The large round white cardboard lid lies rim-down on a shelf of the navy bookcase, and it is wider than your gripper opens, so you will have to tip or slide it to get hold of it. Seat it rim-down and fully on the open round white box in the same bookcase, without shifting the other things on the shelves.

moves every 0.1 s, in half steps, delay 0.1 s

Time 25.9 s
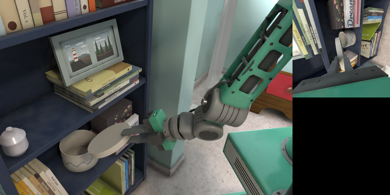C534 R485629386420550532546587481018e573507354

R440552545507504515500
R436548547507504515500
R436548545507506515500
R436546545507506517500
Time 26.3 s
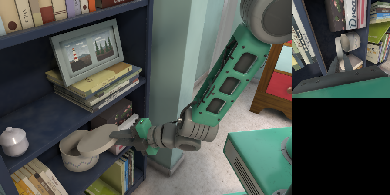C534 R473640395416541537537591484018e557522358

R438544543509504517500e443592513
R438540541508504519500
R438538541508504519500
R442536539508504519500
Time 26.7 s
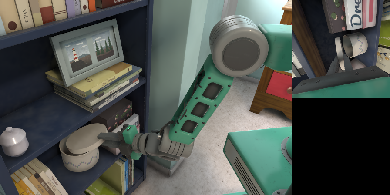C534 R461649404414529542526596488018e545541361

R453528532507502515500
R466520523507502513500
R479506512
R492502503
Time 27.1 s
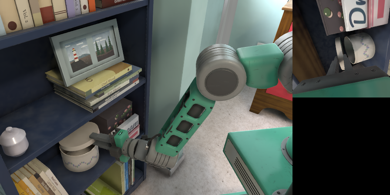C534 R452655410412518544516598492018e541557364

hold
hold
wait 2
R494510501
R490520505500500502500
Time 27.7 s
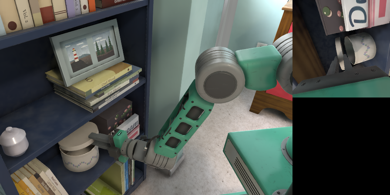C534 R452655410412518544516598492018e541559364

R492526505
R494524503
R498524502
R500522502
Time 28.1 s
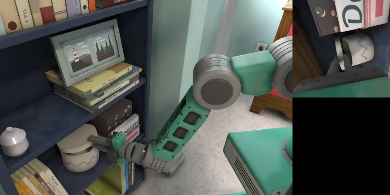C534 R450659411412517544515599492018e540564364

R500512500
hold
hold
hold
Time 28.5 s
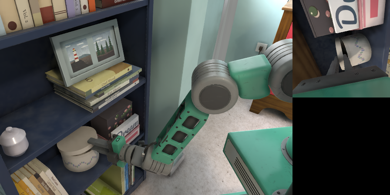C534 R450662411412517544515599492018e540567364

R500500500500498500510
R500500500500498500506
hold
hold
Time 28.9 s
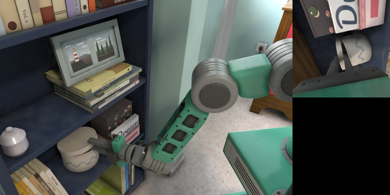C534 R450662411412517544515598492025e540567365

R504498498
R510498495
R515500493
R512504495
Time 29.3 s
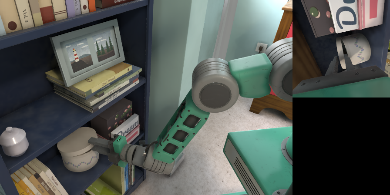C534 R451662410412517544515598492024e540566365

R508510497500502500504
R504516498
R502520498500500500507
R500520500
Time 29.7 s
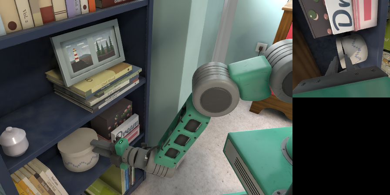C534 R453665410412518544516598492027e540568363

R502518498
R510516495
R521510490498500498510
R536500483499500494500
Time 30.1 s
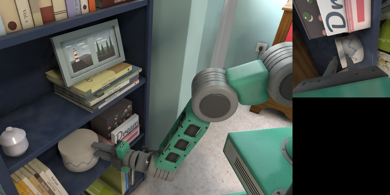C534 R454668409412518544516598492035e540572363

R552490475497500492527
R569484466495500488500
R576480462493500485540
R578478463493500487500
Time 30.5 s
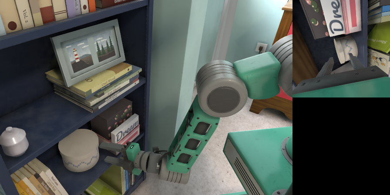C534 R466666403413525543523597489063e542565359

R567480468493502489532
R550486476495502492500
R529492487499500494500
R513496493
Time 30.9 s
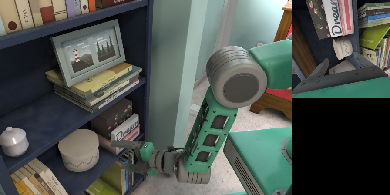C534 R478662397416533542530594485099e545554354

R502498498500500500500
hold
hold
R500484504508498495500
R501468508517496489500
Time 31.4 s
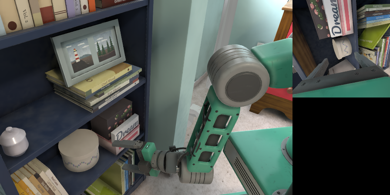C534 R479662397416534542530594485100e546553353

R503450512523492486500
R505442514528490482500
R503434516532490481500
R505434516532490481500
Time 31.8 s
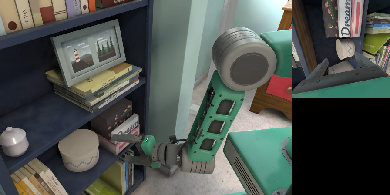C534 R479653399417535543539592501100e547543355

R505434516532490481500
R505434516532490481500
R503434516534490481500
R505434516534490481500
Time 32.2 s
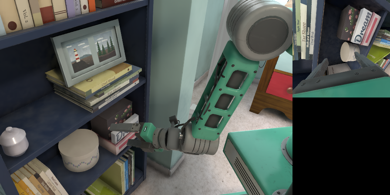C534 R480640402419537545551583524100e552528357

R505436514532490481500
R505434516532490481500
R505434516532490481500
R503434516532490481500
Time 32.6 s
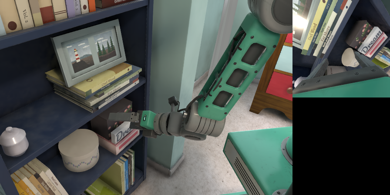C534 R481627405420537548559567545100e560516358

R503434516532490481500
R505432516534490481500
R505432516534490481500
R505434516532490481500
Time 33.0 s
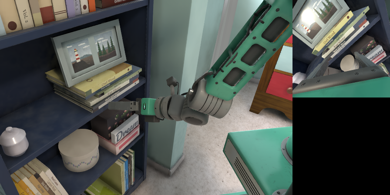C534 R482613408422537551562547563100e570506358

R503434516532490481500
R505436516532490481500
R503442516532492481500
R498450518532492481500
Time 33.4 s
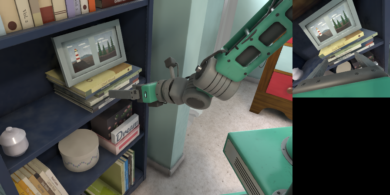C534 R483600412423535553562522575100e581499358

R486458523525492484500
R471462532517494489500
R454478540
R442494547
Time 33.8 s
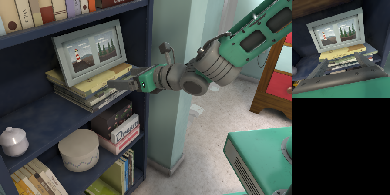C534 R480591416424534555559501581100e586497358

R442506545
R448506540
R459504531
R470502521
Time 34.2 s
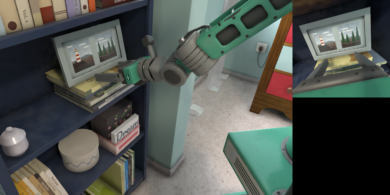C534 R469591425424534555559500581100e578500362

R474500518
R477502516
R476502518
R476502518
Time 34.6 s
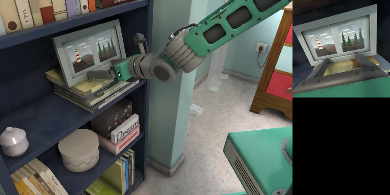C534 R463591430424534556559500581100e574502365

R474504518
R474500518
R474500518
R478500516
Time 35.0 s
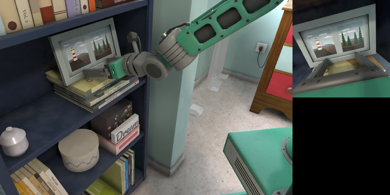C534 R458591433424534556559500581100e571505367

R487500511
hold
hold
hold
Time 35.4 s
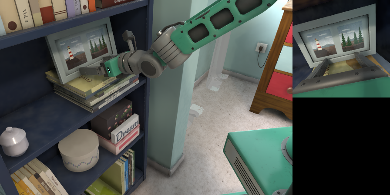C534 R455591435424534555559500581100e569506368

R511498493
R524498482
R541494469
R556492459
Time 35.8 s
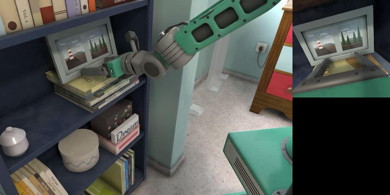C534 R459591433424534555559500581100e571505367

R566490452
R571492448
R571492446
R573490446
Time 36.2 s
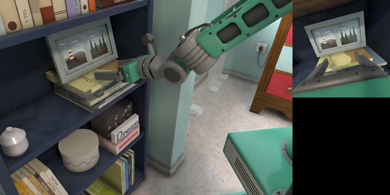C534 R472589423424534555559500581100e580499362

R571490450
R564494453
R551494464
R534496475
